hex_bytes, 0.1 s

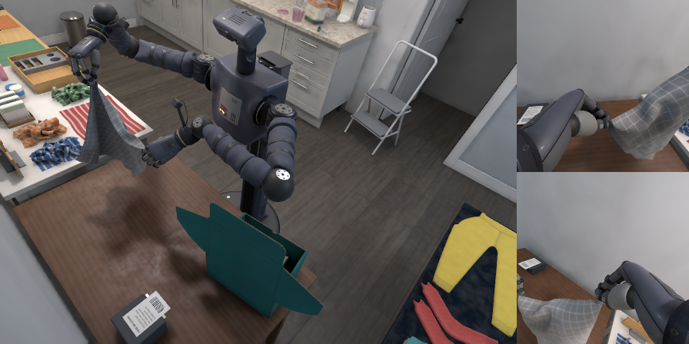R -473 550 889, 8 93 -36, -52 -27 -81, 0, tips 15 46 124, 22 51 126, 5 51 125, -13 47 122, -28 50 110. L -296 729 764, -60 74 31, 57 12 81, 0, tips 14 -45 125, 21 -52 126, 4 -48 125, -12 -47 122, -28 -49 109. Base. Camera 1057, 8 71 70, 99 -11 0

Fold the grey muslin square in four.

7DA7C384780E836839FE78008008008008008008008008008008008008008008007EB7EB7588037B983EFFF800800800800800800800800800800800800800800800800800800
